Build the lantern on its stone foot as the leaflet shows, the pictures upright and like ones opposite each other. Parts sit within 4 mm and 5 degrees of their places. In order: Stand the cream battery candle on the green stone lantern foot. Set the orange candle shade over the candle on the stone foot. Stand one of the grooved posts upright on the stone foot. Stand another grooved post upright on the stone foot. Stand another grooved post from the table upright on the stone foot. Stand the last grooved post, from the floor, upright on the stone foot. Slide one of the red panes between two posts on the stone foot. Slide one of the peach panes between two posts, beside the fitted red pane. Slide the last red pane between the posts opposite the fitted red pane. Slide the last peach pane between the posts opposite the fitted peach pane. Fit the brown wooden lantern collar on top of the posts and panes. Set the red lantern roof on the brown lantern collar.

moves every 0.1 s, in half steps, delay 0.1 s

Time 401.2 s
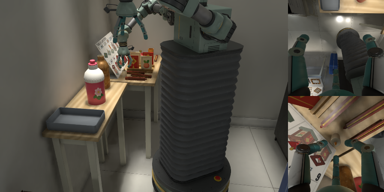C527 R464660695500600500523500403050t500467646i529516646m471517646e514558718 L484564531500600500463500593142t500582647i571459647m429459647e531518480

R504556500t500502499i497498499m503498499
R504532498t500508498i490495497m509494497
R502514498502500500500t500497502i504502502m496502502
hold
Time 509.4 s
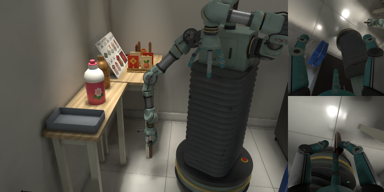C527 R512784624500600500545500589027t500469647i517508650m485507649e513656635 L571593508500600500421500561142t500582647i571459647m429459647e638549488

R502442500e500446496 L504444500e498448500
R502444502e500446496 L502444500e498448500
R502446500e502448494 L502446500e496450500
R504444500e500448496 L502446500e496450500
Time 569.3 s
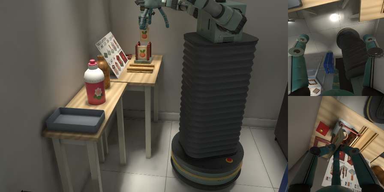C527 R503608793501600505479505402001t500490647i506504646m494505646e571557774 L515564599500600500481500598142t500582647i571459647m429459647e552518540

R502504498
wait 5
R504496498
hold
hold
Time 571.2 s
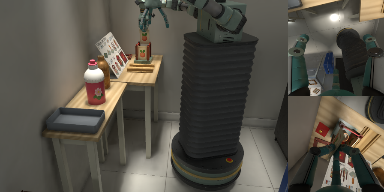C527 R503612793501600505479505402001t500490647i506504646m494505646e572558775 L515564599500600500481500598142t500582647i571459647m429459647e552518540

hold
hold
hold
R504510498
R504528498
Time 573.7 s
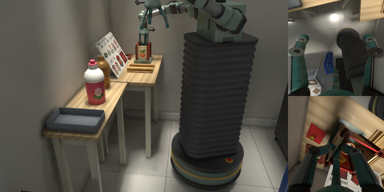C527 R503642793501600505479505402005t500487647i507506646m492506646e569563774 L515564599500600500481500598142t500582647i571459647m429459647e552518540

R506462494t500491499i511505500m490505500
R511440489
R526416471t500497500m494502501
R545402454
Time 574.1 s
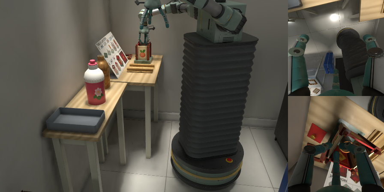C527 R503637792501600505479505402023t500479646i516510646m484510646e570562774 L515564599500600500481500598142t500582647i571459647m429459647e552518540

R555398443
R557404443
R549422451
R536442464
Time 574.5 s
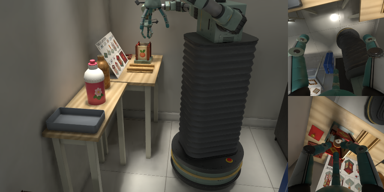C527 R511622785501600506479506402027t500478647i519511646m482511647e581560777 L515564599500600500481500598142t500582647i571459647m429459647e552518540

R521466477
hold
hold
hold
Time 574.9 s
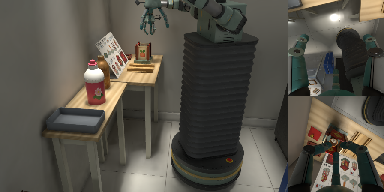C527 R515615780501600505479506402027t500478647i519511646m482511647e585560778 L515564599500600500481500598142t500582647i571459647m429459647e552518540

hold
hold
B500496508
B500489523
B501481540
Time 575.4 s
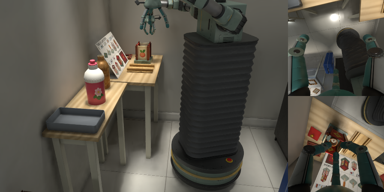C527 R514615780501600505479506402027t500478647i519511646m482511647e584560778 L515564598500600500480500598142t500582647i571459647m429459647e553518540

B501474553
B502469563
B502466570
B502465572
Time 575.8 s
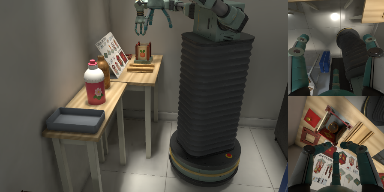C527 R492615772501600505494505400027t500478647i519511646m482511647e561560781 L519564593500600500466500594142t500582647i571459647m429459647e565518541

B502466570
B502469565
B501474555
B501481541
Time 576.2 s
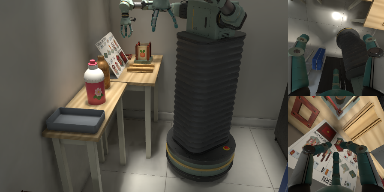C527 R460615755500600505516505401027t500478647i519511646m482511647e523560778 L527564586500600500446500584142t500582647i571459647m429459647e585518546

B501488525
hold
hold
hold
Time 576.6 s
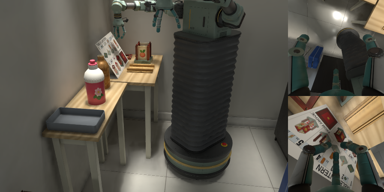C527 R452615749499600505522505403027t500478647i519511646m482511647e516560777 L529564585500600500441500581142t500582647i571459647m429459647e588518547

hold
hold
hold
hold
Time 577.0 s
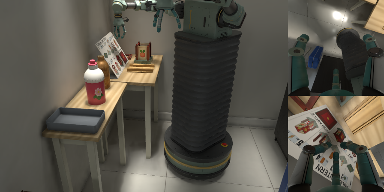C527 R453615749499600505522506403027t500478647i519511646m482511647e517560777 L529564584500600500441500581142t500582647i571459647m429459647e588518547

hold
hold
hold
hold
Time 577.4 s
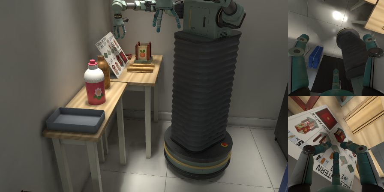C527 R452615749499600505522505403027t500478647i519511646m482511647e517560777 L529564585500600500441500581142t500582647i571459647m429459647e588518547

hold
R507508514500496500500t500499500i501501500m498501500
R512522533500492500500t500490500i509505500m491505500
R521544561498484500500t500485500i513507500m487508500
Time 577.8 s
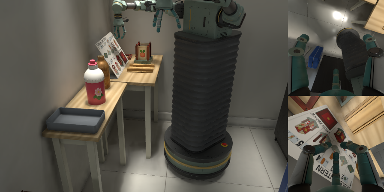C527 R453616750499600505523505403028t500477647i519511646m481511647e517560777 L529564585500600500441500581142t500582647i571459647m429459647e588518547

R525562588498478500500
R530580608496474500500i507504500m493504500
R533588618496470500500
R535592622496470500500
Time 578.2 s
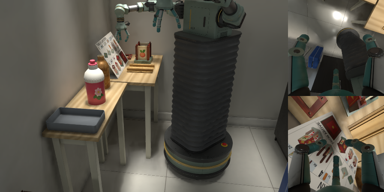C527 R456627764499600504535504406056t500463647i531518647m469518647e523561781 L529564585500600500441500581142t500582647i571459647m429459647e588518547

R535592624498468500500e529514514
R535592624498468500500e516518507
R535590624498468500500e506524502
R533586620496470500500
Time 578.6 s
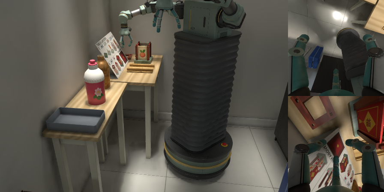C527 R462645787500600501553501415057t500463647i532518647m468519647e530563785 L529564585500600500441500581142t500582647i571459647m429459647e588518547

R532582612498472500500
R525570584500478500500
R517554555500486502500
R509530527
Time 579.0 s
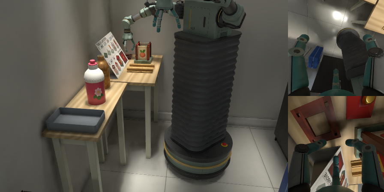C527 R466658802500600499564499423057t500463647i532518647m468519647e526566783 L529564585500600500441500581142t500582647i571459647m429459647e588518547

hold
hold
R504496500502500500500
hold
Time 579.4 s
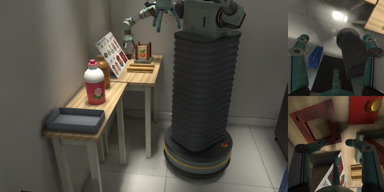C527 R466660804500600500565500424057t500463647i532518647m468519647e525567782 L529564584500600500441500581142t500582647i571459647m429459647e588518547

hold
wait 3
R504496496
hold
hold
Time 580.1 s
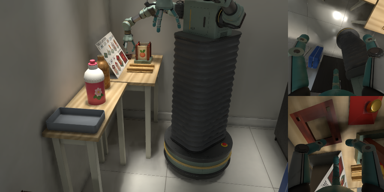C527 R466660804500600500565500424057t500463647i532518647m468519647e525567782 L529564585500600500441500581142t500582647i571459647m429459647e588518547

hold
R504512498t500501500m501499500e479498489
R504528496t500505499i495497499m506496499e465496480
R504542496500498500500t500502500i498499500m501499500e448498469
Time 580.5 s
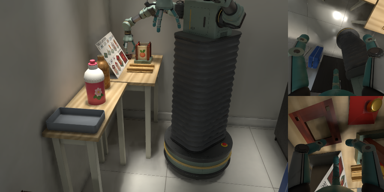C527 R467661804500600500565500424057t500463647i532518647m469518647e525567782 L529564585500600500441500581142t500582647i571459647m429459647e588518547

R504546498t500505499i493496499m506496498e436500456
R504550500t500499500i501501500m498501500e431508450
R504548502
R504548500i503502501m497502501
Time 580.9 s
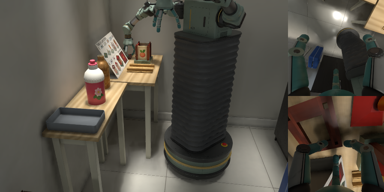C527 R467669803500600500566500425049t500467646i528516646m472516646e516566776 L529564585500600500441500581142t500582647i571459647m429459647e588518547

R502538498
R502522498
hold
hold
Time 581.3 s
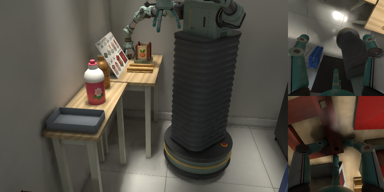C527 R467676804500600500566500424054t500465646i530518647m470517647e508571770 L529564585500600500441500581142t500582647i571459647m429459647e588518547

hold
hold
Rt500503501i496498500m504498500
Rt500511500i489494500m511494500
Rt500512500i489494500
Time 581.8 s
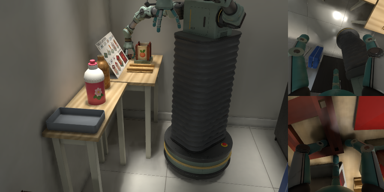C527 R467676804500600500565500424050t500467647i529517647m471517647e508571769 L529564585500600500441500581142t500582647i571459647m429459647e588518547

Rt500513500i489493500m511494500
Rt500504498i495497497m505497497
Rt500513493i483489490m518489490
Rt500522487i472483481m528483481
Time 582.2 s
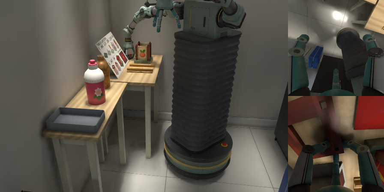C527 R467676804500600500565500424037t500474647i523514647m477513647e508571770 L529564584500600500441500581142t500582647i571459647m429459647e588518547

R504496498t500525487i471483480m530482480
Rt500524488i472483482m529483481
Rm528483482
hold
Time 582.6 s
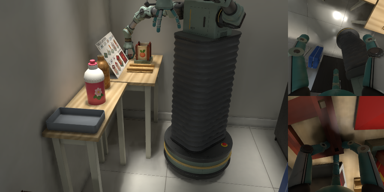C527 R467676804500600500565500424033t500475646i521513646m479513646e508571770 L529564585500600500441500581142t500582647i571459647m429459647e588518547

hold
R504478498
R504458498
R504434498
R504416498e563460552 Le496498504
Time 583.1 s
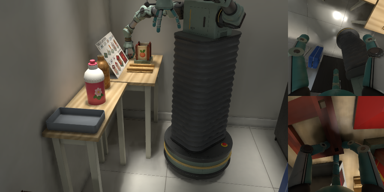C527 R467674803500600500566500424033t500475646i521513645m479513646e510569771 L529564585500600500441500581142t500582647i571459647m429459647e588518547

R504398498
R504374500
R504350502502496502500
R514344499500488502500
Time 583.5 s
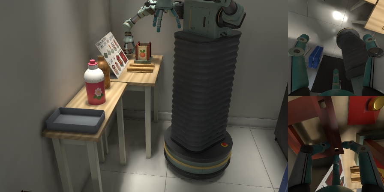C527 R467657803500600499565499424033t500475646i521513645m479513646e525560782 L529564585500600500441500581142t500582647i571459647m429459647e588518547

R534348494500472502500m527482482
R563368485500450502500
R587392479502428502500e608436532
R606424472502414502500
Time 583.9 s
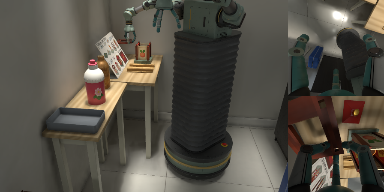C527 R472636802500600499575500433033t500475646i521513645m479513645e536551787 L529564585500600500441500581142t500582647i571459647m429459647e588518547

R614446470500408504500
R618462469500406502500
R618468469498404502500
R618472469500404502500e610460498
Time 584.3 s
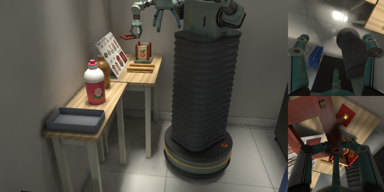C527 R491625797498600500599502484033t500475646i521513645m479513645e561539791 L529564585500600500441500581142t500582647i571459647m429459647e588518547

R616476470500406502500e609468494
R610490472500410502500
R594508475498420502500
R561528483498440502500
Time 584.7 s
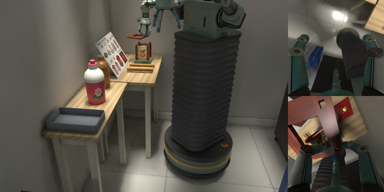C527 R508622793497600500595503531033t500475646i521513645m479513645e574535790 L529564585500600500441500581142t500582647i571459647m429459647e588518547

R533536492498464502500
R512528497
hold
R502502498500498500500i473483483m527481482
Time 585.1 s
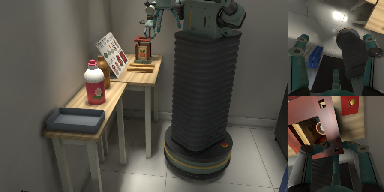C527 R515628791497600498583504556033t500475646i521513645m479513645e580536790 L529564585500600500441500581142t500582647i571459647m429459647e587518548

hold
hold
R504496500
hold
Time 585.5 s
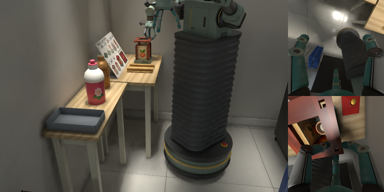C527 R515628791497600498583503556033t500474646i521513645m479512646e579536790 L529564585500600500441500581142t500582647i571459647m429459647e588518547

hold
R502496500
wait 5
R502498500
Ri474482484
hold
hold
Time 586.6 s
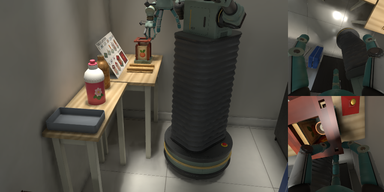C527 R515628791497600498583503556033t500474646i521512645m479512645e579536790 L529564585500600500441500581142t500582647i571459647m429459647e588518547

R502504500
R502512500
R502518500
R502518500
R502512500m526481483
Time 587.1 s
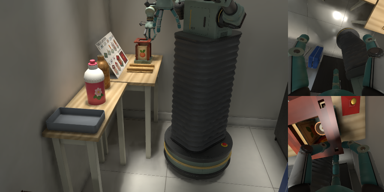C527 R515630791498600498583503556033t500474646i521512645m479512645e579537791 L529564585500600500441500581142t500582647i571459647m429459647e588518547

hold
hold
hold
hold
R502500500
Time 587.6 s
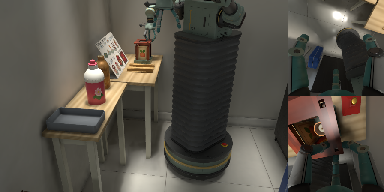C527 R515632791497600498583503556034t500474646i521512645m478512645e578538791 L529564585500600500441500581142t500582647i571459647m429459647e588518547

R502506500
R502510500
R502510500
R502510500
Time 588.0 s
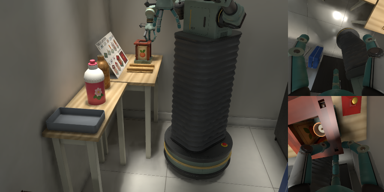C527 R515634791497600498583503556034t500474646i521512645m478512645e578539791 L529564585500600500441500581142t500582647i571459647m429459647e588518547

R502510498
R502510498e498516504
R502510498
hold
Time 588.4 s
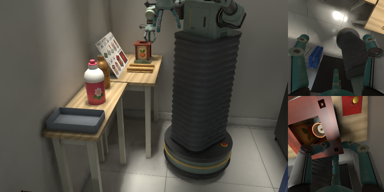C527 R515636791497600498583503556034t500474646i521512645m478512645e577540791 L529564585500600500441500581142t500582647i571459647m429459647e588518547

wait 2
Rt500519491i480487489m520485488
Rt500507497i493495497m507494497
R502496500t500499500i501500500m499500500
R504494500t500498500i502501500m498501500
Rt500497500i502502500m498502500
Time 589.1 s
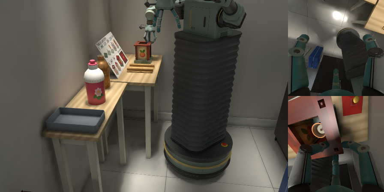C527 R515637791497600498583503556037t500472646i523513646m477512646e577542792 L529564585500600500441500581142t500582647i571459647m429459647e588518547

R504492500t500497500i503502500m497502500
R502484500t500494500i506504500m494504500
R502474500
R500450502t500497500
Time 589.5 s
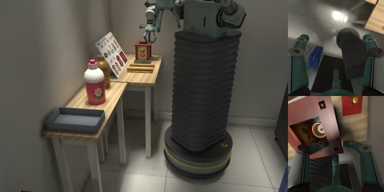C527 R515635791497600498583503556047t500467646i527516646m473515646e578541792 L529564585500600500441500581142t500582647i571459647m429459647e588518547

R493432512500498500500i502501501m498501501
R470440542500494498500
R444464577502490498500e444500503
R422492602502486498500e413526509
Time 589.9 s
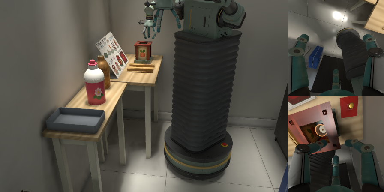C527 R511626797498600498581503558053t500465646i530517647m470517647e575536791 L529564584500600500441500581142t500582647i571459647m429459647e588518547

R416514611502486498500e401542508
R420542604502486498500e393556506
R433568590502486500500
R452592563504488500500
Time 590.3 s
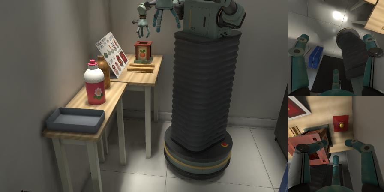C527 R499630812499600498577502564053t500465646i530517647m470517647e563542792 L529564585500600500441500581142t500582647i571459647m429459647e587518547

R472602540504490500500
R487590519
R496568508502496500500
R500540502
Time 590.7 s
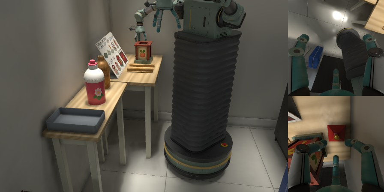C527 R493646819500600499574501568053t500465646i530517647m470517647e550553792 L529564585500600500441500581142t500582647i571459647m429459647e588518547

hold
hold
hold
hold
hold
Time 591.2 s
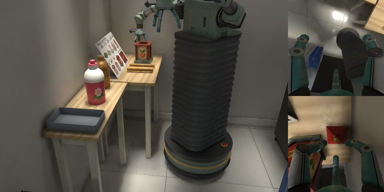C527 R493650820500600500573501568053t500465646i530517647m470517647e548556791 L529564585500600500441500581142t500582647i571459647m429459647e588518547

hold
R502512498t500508501i495497500m505497500
R504528498502498500500t500510501
R504552498t500505500i495497500m505497500e484540497 Le498500502
R504568500t500504500i495497500m505497500
R502568500t500504499i496498499m504498499
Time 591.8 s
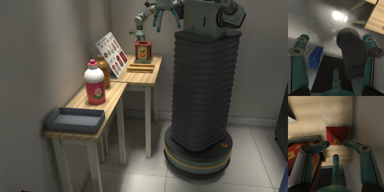C527 R493654819500600500573500569041t500473647i526515647m474515647e547559791 L529564585500600500441500581142t500582647i571459647m429459647e588518547

R502554500t500510497i491495496m510495496
R502530500t500501500i499499500m502499500
R504512500t500498501
hold
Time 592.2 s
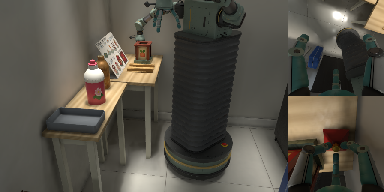C527 R493664820500600500573500569026t500480645i519511645m481511645e544566790 L529564585500600500441500581142t500582647i571459647m429459647e588518547

R504498498
Rt500499500
hold
Rt500509500i493496500m507496500
Rt500504499i498499499m502499499
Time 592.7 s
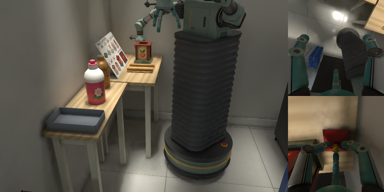C527 R493665820500600500573500569033t500475647i522512647m479512647e544566790 L529564585500600500441500581142t500582647i571459647m429459647e588518547

Rt500507497i491495496m509495496
Rt500506500i495498500m505497500
Rt500503501i498499501m502499501
Rt500498501i501501501m499501501
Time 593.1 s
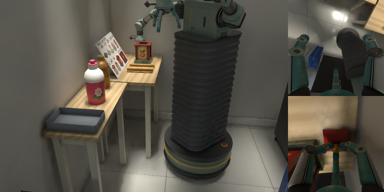C527 R493665819500600500573500569018t500483646i515509646m485509646e544566790 L529564585500600500441500581142t500582647i571459647m429459647e588518547

Rt500504496i493495495m508496495
Rt500510493i485491490m515491490
Rt500513492i483490489m517490489
Rt500512494i484492491
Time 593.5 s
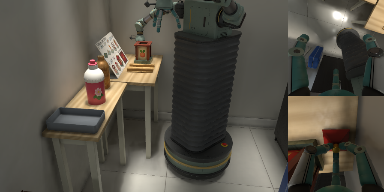C527 R493665820500600500573500569016t500484645i515508645m486508645e544566790 L529564585500600500441500581142t500582647i571459647m429459647e588518547

Rm515491491
hold
hold
R502478500
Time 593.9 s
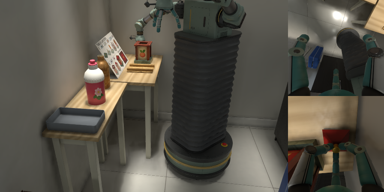C527 R493665819500600500573500569015t500484645i514508644m486507644e544566790 L529564585500600500441500581142t500582647i571459647m429459647e588518547

R502454500
R502418498
R504386498
R504360498e538424506
